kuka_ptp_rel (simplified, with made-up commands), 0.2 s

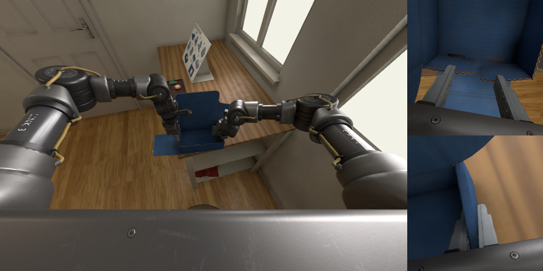R joints 73 17 -102 94 -59 -45 150, 574 -92 834, 50 7 -86, 13 -99 0, 9. L joints 85 21 -105 91 -69 -4 71, 527 136 880, 1 -9 -100, -100 -2 -1, 55. Torso joints 785. Base. Head 0 56. Camera 119 -1 1469, 56 0 -83, 0 -100 0

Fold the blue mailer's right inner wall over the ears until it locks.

R: PTP_REL {A1 -0.55, A2 0.07, A3 -0.48, A4 -0.95, A5 2.06, A6 0.35, A7 -2.67}
R: GRIP(7.8)
L: PTP_REL {A1 -0.03, A2 -0.11, A3 -0.04, A4 -0.38, A5 0.04, A6 0.17, A7 -0.24}
L: GRIP(55.8)
